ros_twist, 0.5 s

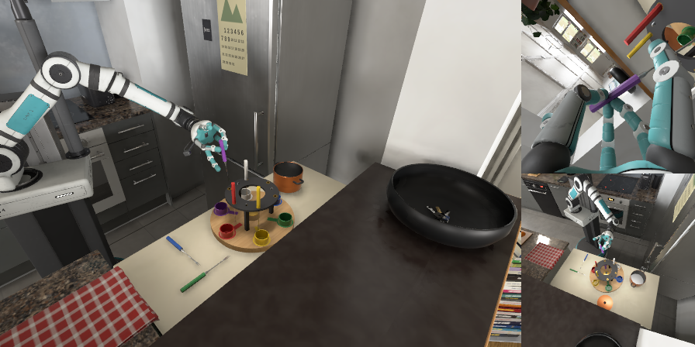R 338 669 335, 95 27 -16, -24 96 16, 9, tips 0 -13 146, 89 -29 145, 6 10 146, -7 10 145, -100 -32 140. Base. Camera 1188 374 809, -74 39 -55, 47 88 0

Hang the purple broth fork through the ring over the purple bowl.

twist: {linear: {x: -0.006, y: 0.030, z: -0.025}, angular: {x: -0.23, y: -0.22, z: 0.09}}
gripper: {position: 0.000}
thumb: {thumb_x: 0.000, thumb_y: 0.000, thumb_z: 0.000}
index: {index_x: 0.000, index_y: 0.000, index_z: 0.000}
middle: {middle_x: 0.002, middle_y: -0.002, middle_z: 0.000}
ring: {ring_x: 0.000, ring_y: -0.002, ring_z: 0.000}
little: {little_x: 0.000, little_y: 0.000, little_z: 0.000}
cmd_vel: {linear: {x: 0.000, y: 0.000}, angular: {z: 0.000}}
